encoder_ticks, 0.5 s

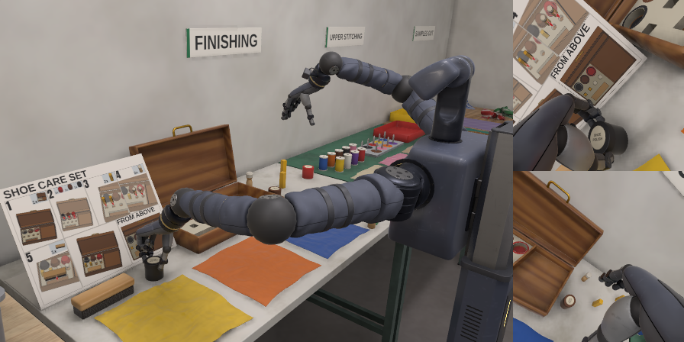R joints 119 28 -87 90 -97 89 -118, 575 -83 339, 0 0 -100, 100 0 0, 96, tips 15 -12 123, 21 106 124, 4 106 125, -13 107 122, -28 104 102. L joints 100 77 -113 89 69 -44 19, 569 530 46, 0 21 -98, -100 1 0, 43, tips 15 -17 124, 24 -75 125, 6 -75 125, -9 -40 60, -21 -40 54. Torso joints 600. Base. Camera -337 1158 680, 62 -71 -33, -74 -67 3
3397,2367,1053,3073,939,3056,705,96,15,-12,123,21,106,124,4,106,125,-13,107,122,-28,104,102,3187,2921,762,3056,2831,1550,2265,43,15,-17,124,24,-75,125,6,-75,125,-9,-40,60,-21,-40,54,600,0,0,2048

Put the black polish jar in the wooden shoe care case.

3397,2367,1053,3073,939,3056,706,96,15,-12,123,21,106,124,4,106,125,-13,107,122,-28,104,102,3228,2935,800,3072,2869,1482,2210,28,16,-38,120,23,-64,123,6,-64,122,-10,-41,57,-21,-41,52,600,0,0,2048
